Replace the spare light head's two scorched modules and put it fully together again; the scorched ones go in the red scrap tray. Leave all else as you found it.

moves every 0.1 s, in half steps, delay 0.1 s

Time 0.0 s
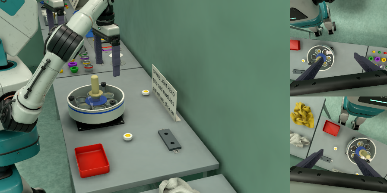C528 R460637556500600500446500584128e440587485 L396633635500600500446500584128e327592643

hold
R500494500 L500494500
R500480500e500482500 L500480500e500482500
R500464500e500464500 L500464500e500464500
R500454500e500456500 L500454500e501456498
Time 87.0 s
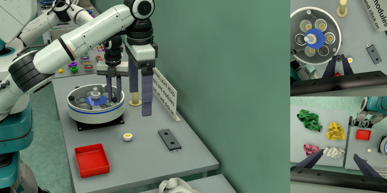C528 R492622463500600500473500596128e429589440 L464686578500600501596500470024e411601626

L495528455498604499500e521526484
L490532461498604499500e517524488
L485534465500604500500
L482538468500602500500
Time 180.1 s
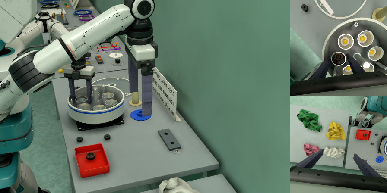C528 R492622463500600500473500596128e429589441 L422703611500600500598501479067e375625668

L500500500500498500487
hold
hold
hold
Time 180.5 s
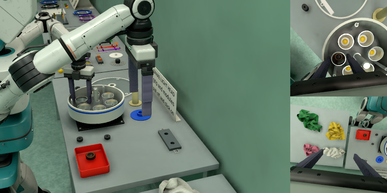C528 R492622463500600500473500596128e429589441 L422703611500600500598501479057e375625668

hold
hold
L500500500500500500496
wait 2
L500490500
L500478500e496484499
L500462500
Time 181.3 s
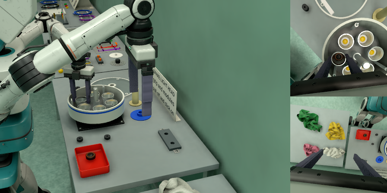C528 R492622463500600500473500596128e429589441 L422701611500600500598500480057e374623668

L500448500
L500434500
L496428502
L484440513
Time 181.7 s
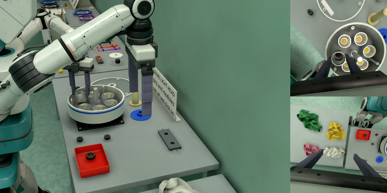C528 R492622463500600500473500596128e429589441 L422689611500600500598500479057e372618667

L470460530
L453476552
L442486571
L446500585
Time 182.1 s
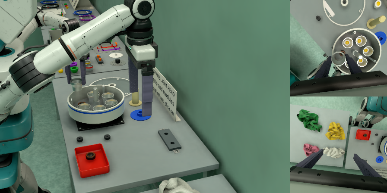C528 R492622463500600500473500596128e429589441 L414681619500600500598500479057e357622672

L454516592
L467532594
L480548592
L490566582
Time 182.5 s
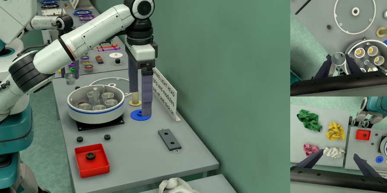C528 R492622463500600500473500596128e429589441 L405685639500600499598500479057e338632672

L497578570
L501584550
L503582531
L503568515
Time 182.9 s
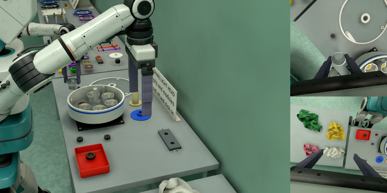C528 R492622463500600500473500596128e429589441 L404702652499600500598501479057e332636672

L502550504
L500532500
L500518500501500498511
L500508500
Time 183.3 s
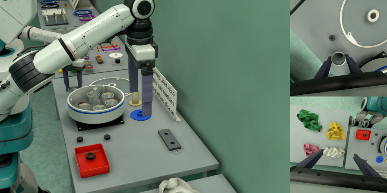C528 R492622463500600500473500596128e429589441 L405712654500600500598500479057e332636672

hold
hold
hold
hold
L500490500
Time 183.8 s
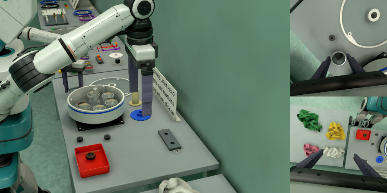C528 R492622463500600500473500596128e429589441 L405713654500600501598500479068e332636672

L500478500
L501460498
L502444494497500500482
L507426482493500502500
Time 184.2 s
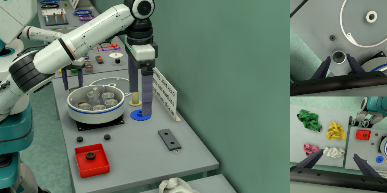C528 R492622463500600500473500596128e429589441 L405706653500600500598500479068e332636672

L514418467490500502500
L524428442487500503500e546474507
L533448418485502503500e560466505
L537470407483502505500e570462503
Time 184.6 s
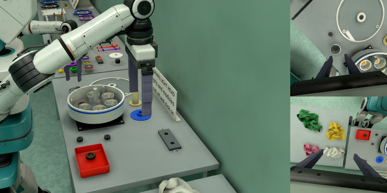C528 R492622463500600500473500596128e429588440 L409690643499600493598500479050e341631673

L539488401483500505500
L541500399482498503500
L540510403483500502500
L533518418487500503500
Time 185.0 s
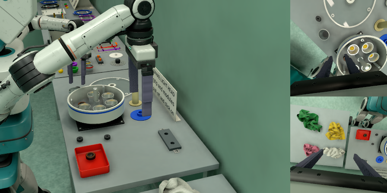C528 R492622463500600500473500596128e429589441 L417688622495598481598501479050e357625672

L526524436492500501500
L516536464493500499500
L506544487
L501538498
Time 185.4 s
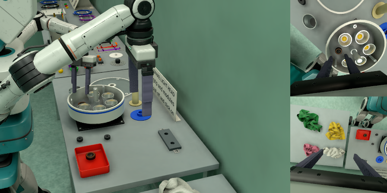C528 R492622463500600500473500596128e429589441 L422694610494597475598501479050e365626671

L500526500
L500514500
hold
hold
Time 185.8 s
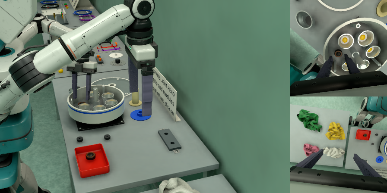C528 R492622463500600500473500596128e429589441 L422699610494597475598500479050e365627671

hold
L500506500
L500516500
L500524500
L502528501
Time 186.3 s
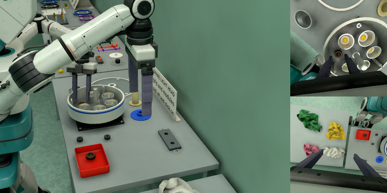C528 R492622463500600500473500596128e429589441 L422701610494597475598500479050e365628671

L500528500e503500500
L499528502
L500520500
L500512500
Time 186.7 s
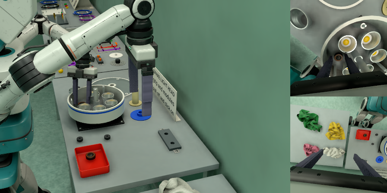C528 R492622463500600500473500596128e429589441 L422708610494597475598500479050e366629671

hold
hold
L500500500501500498476
hold
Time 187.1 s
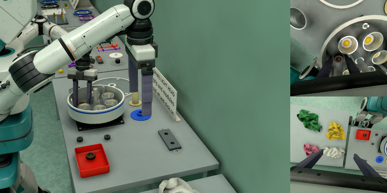C528 R492622463500600500473500596128e429589441 L422708610494597475598500479050e366629671

L500502500
hold
hold
hold
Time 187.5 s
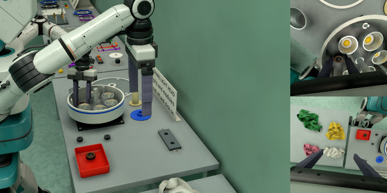C528 R492622463500600500473500596128e429589441 L422709610495597475598500479037e366629671

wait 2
L500492500
L500482500
L500472500
L500460500
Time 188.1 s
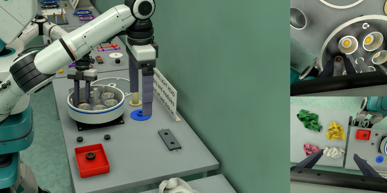C528 R492622463500600500473500596128e429589441 L422707610495597476598500479036e366629671

L500450500
L500454500
L502446501
L500440497
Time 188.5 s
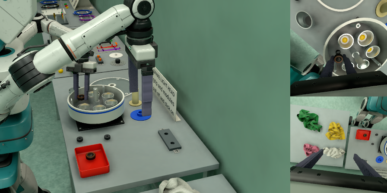C528 R492622463500600500473500596128e429589441 L422696610495597475598500479036e364626671

L504448480
L510462459
L517474434499502502500
L522484412499504502500e574466470
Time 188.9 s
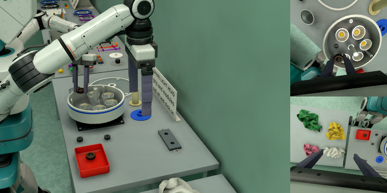C528 R492622463500600500473500596128e429589441 L424686602495597476598500478036e372621668

L522494402500506500500
L525498399498506499500
L523502398498506499500
L523506398498504499500
